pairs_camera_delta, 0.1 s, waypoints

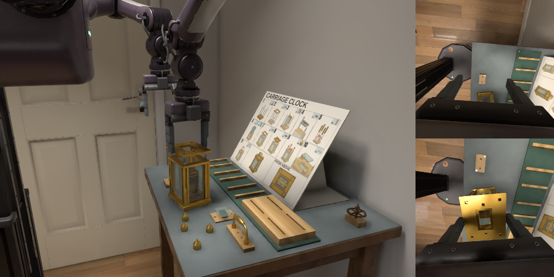R -53 18 801, 0 96 28, 86 -14 49, 88. L -153 -91 985, 0 96 28, 95 -9 31, 91. Base. Camera 411, 0 -96 -28

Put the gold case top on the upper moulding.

R: position x=+0 y=+6 z=+2 grip=-10 | L: position x=+0 y=+0 z=+0 rotation rx=+0.0 ry=-0.6 rz=+0.0 | base forward=+0 left=+0 turn_left=+0.0
